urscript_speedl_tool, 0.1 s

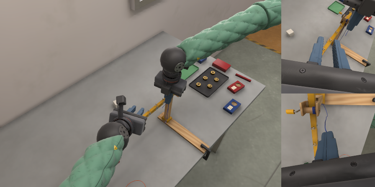R 108 719 607, 0 100 0, 85 0 -52, 0. L -13 661 512, 31 47 83, 94 -1 -35, 20. Camera 939, 0 74 67, 100 0 0

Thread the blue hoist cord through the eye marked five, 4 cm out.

speedl(in_tool([0.043, -0.071, 0.006, 0.00, 0.00, 0.00]), a=5) # right
rq_move(255) # right
speedl(in_tool([-0.038, 0.074, 0.097, 0.00, 0.00, 0.00]), a=5) # left
rq_move(209) # left
